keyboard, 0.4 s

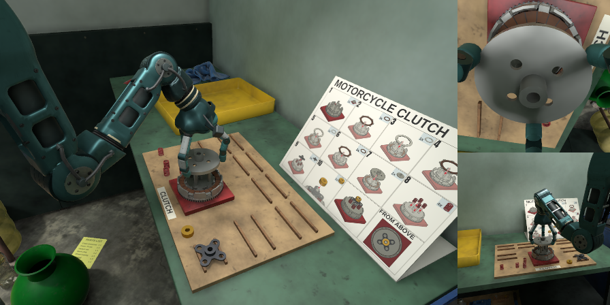R -72 420 599, 1 100 0, -99 1 -12, 102, tips 0 -60 153, 51 30 152, -51 29 153. Base. Camera 546, 1 56 83, 100 -1 0

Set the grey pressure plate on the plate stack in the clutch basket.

> a1 f9 s1 x15
